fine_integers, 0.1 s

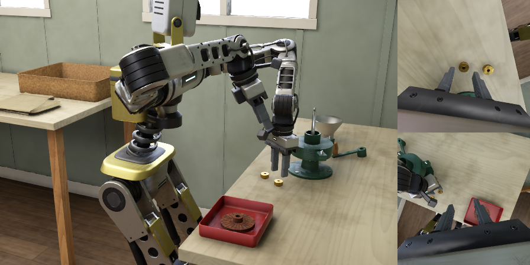R 379 -141 1064, 36 21 -91, 50 -86 0, 46. L 392 44 853, 0 0 -100, -73 69 0, 42. Base. Camera 637 -1287 1425, -34 88 -32, 93 36 0
37869,-14143,106366,-28570,-7729,-6341,4576,39173,4400,85306,-12448,28816,61,4191,0,0,0

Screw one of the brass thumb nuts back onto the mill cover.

37848,-14146,106338,-28569,-7729,-6340,4576,39173,4400,84206,-12699,28707,62,4191,-6,-1,1
